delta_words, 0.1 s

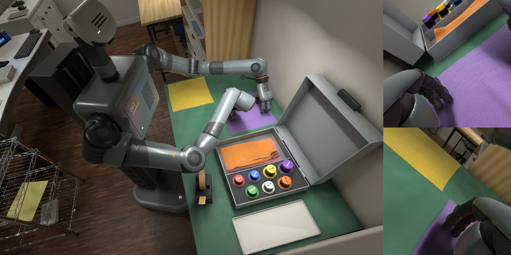R 105 814 665, 0 100 1, -23 -1 97, 61, tips 18 5 124, 27 83 125, 6 83 124, -13 40 67. L 271 823 706, 1 100 -1, -25 1 97, 57, tips 17 -10 124, 27 -83 125, 6 -83 124, -13 -40 67. Base. Camera 1599, -11 80 59, 99 13 0

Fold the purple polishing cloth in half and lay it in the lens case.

R right 6 down 2 away 7 cw 2 close 15t499509500i500498500m500498500r500500498 L down 4 tipaway 0 close 1t500500500i500500500m500500500r500500501 B500500500
